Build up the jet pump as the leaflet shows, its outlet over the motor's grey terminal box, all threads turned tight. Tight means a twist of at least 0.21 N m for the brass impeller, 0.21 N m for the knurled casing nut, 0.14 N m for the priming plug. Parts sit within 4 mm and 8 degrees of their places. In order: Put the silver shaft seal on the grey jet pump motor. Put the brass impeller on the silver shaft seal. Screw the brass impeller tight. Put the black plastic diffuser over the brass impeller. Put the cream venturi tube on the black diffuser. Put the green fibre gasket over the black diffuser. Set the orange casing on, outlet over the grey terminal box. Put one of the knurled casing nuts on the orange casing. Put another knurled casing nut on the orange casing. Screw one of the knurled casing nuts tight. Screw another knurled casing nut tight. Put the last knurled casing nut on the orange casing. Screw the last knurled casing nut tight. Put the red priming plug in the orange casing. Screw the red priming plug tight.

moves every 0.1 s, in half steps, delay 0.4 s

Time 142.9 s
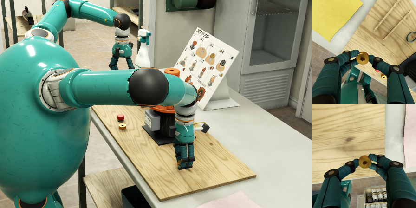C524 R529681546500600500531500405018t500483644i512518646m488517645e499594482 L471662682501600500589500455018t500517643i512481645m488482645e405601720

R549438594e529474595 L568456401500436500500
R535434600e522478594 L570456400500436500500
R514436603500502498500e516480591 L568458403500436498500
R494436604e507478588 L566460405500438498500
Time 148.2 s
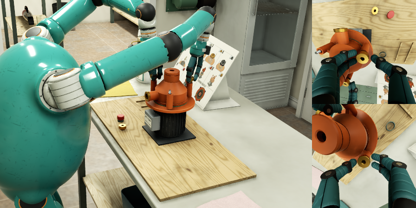C524 R539642629482598492526513596034t500474645i512525647m488526647e512596571 L504644633516598489468516593033t500525645i512475646m488476646e443581695

R502500502520386509500
R500502502520386509500
R500500502520386511500e500502502
R500500502520386511500
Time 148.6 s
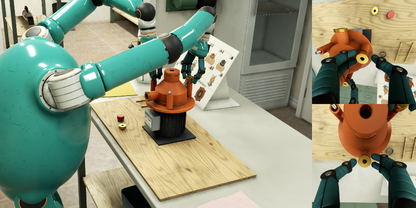C524 R540642630482598492445497583034t500474645i512525647m488526647e512598571 L503644633516598489468516593034t500526645i512474647m488475646e443581695

R500500502520386509500
R500500502522388509500
R500500502518406509500
R500500502511432506500e497498505
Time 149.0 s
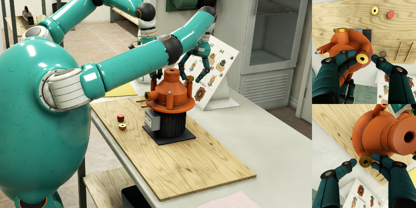C524 R540642630482598492402483512034t500474645i512525647m488526647e512599572 L503644633516598489468516593034t500526645i512474647m488475646e443581695

R498500502507462503500
hold
hold
hold
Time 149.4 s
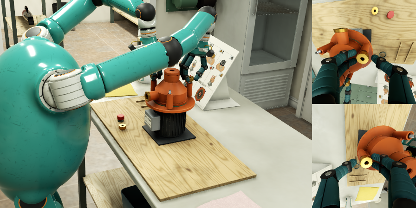C524 R540642630482598492422481441034t500474645i512525647m488526647e513601573 L503644633516598489468516593034t500526645i512474647m488475646e443581695

R500500500500500500500t500506501i500495500m500495500 L500500500500498500500t500493501i500506500m500504501
R500500500500498500500t500509501 Lt500491501
Rt500504500i500495500m500494500 L500500500500498500500t500496500i500506500m500505500
R500500500500502500500t500502500i500499500m500499500 L500500500500502500500t500496500i500506500m500506500
R502500500496522499500t500502499i500497499m500497499 L500500500504522499500t500497499i500502499m500503499
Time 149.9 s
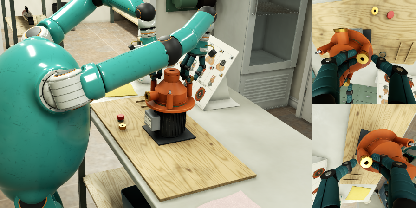C524 R540642630482598492429482432034t500474645i512525647m488526647e512600573 L503644633516598489468516593034t500526645i512474647m488475646e443581695

R502502500491550495500t500506498i500494498m500494498 L500502502507548495500t500493498i500504498m500504498
R500500500485580492500t500509496i500492497m500492497 L502502502511578492500t500491496i500506497m500506497
R500500500482602491500t500507497i500493498 L502500502515598490500m500506498
R500500500480612489500t500508498i500492498m500492498e498490498 L502500500518606487500t500491497i500507498m500507498
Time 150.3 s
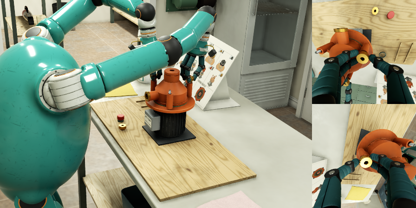C524 R540642630483598492429482432025t500480646i512522647m488522647e512600572 L503644633516598489468516593024t500520646i512480647m488480647e443581695

R500498500480616489500t500507498 L502500500518610487500
R500498500480618489500 L500500500519610489500
R500500500480616491500t500508497 L500500500517608489500e506514501
R500500502480616491500 L500500500518610487500t500489496
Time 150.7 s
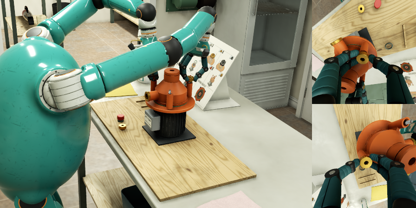C524 R540643630483598492404481481021t500483644i512521646m488521646e513600572 L504644633515598488519508598021t500518645i512481646m488481646e445585696

R500500502478616489500e496488501 L500500500518610487500
R500500502478616489500 L500502500516608487500
R500498502480616489500t500509496i500494498m500496499 L500502500516608487500e505514503
R498498502480616489500 L500500500518610487500
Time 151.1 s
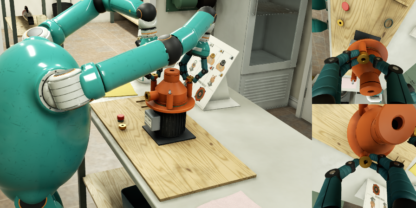C524 R540642629483598492423491563020t500482645i512520646m488519646e513599571 L504644633515598489584493553021t500519646i512481646m488482646e446589697

R498498502480616489500 L498500500518610487500
R498500502480616489500t500511496i500496499m500498499e496488503 L498500500516608487500
R498498502478614489500 L498500500516608487500
R499498504478616489500 L498500500518610487500
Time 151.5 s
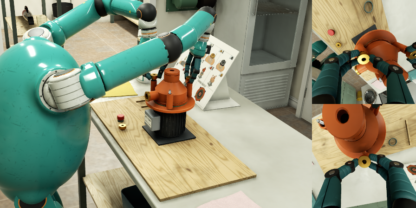C524 R539642629482598492497508600020t500481645i512518646m488518646e512597571 L504644633515598488595482475021t500519646i512482646m488482646e448592697

R501500504480616489500 L498502500516610487500
R501498504480616489500e495488505 L498502500516610487500e501510504
R501498506480616489500 L498502502516610487500
R503500506480616489500 L496500503516608487500
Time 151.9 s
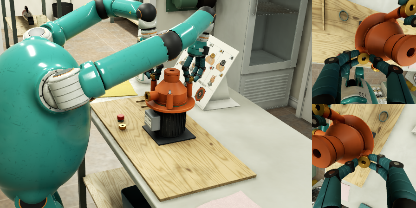C524 R539642629483598492573518566021t500480646i512518645m488518646e512595571 L504644632515598489545483412021t500519646i512482646m488482646e449595698

R503500504480616491500e493492507 L498502502517608489500
R505500503480616489500 L499502504519608489500
R505500503480616489500 L499502504518610487500
R505500503480616489500 L501502504516610487500
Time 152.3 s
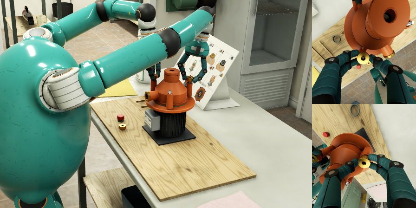C524 R539642630483598492598516484021t500480645i512518646m488518646e511593571 L503644632516598489466495406020t500518645i512481646m488482646e449598698

R506500501480612489500m500494499e493490509 L501502504517608489500i500509497
R506500499483590493500 L503500504518608487500e502506502
R504500499487566494500 L503500504516606487500
R504500499493536497500 L502500502513588490500
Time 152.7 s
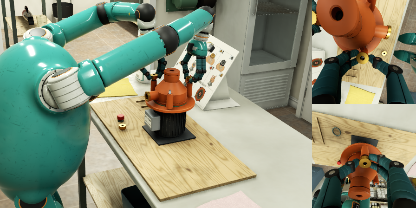C524 R539642630483598492552502414020t500482645i512519646m488520646e510592572 L503644633516598489409510460020t500517645i512480647m488481646e450601698

R502500498498512498500t500507498i500493498m500492498 L502500502511564492500
R502500498 L502500500505534495500
L502500500502512498500
hold
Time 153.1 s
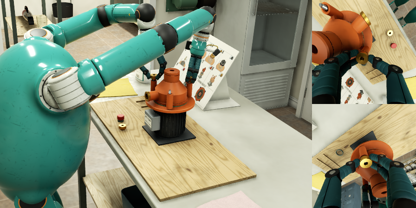C524 R539643631482598492487490401020t500484644i512520646m488521647e509591574 L503644633515598489410518539020t500517645i512479647m488480647e451604699

hold
Rt500505498i500495498m500494498 Lt500494498i500507498m500506498
R502502500498502500500t500502499i500498499m500498499 L502500500500502500500t500498499i500502499m500502499
Rt500499500i500501500m500501500 Lt500501500i500499500m500499500
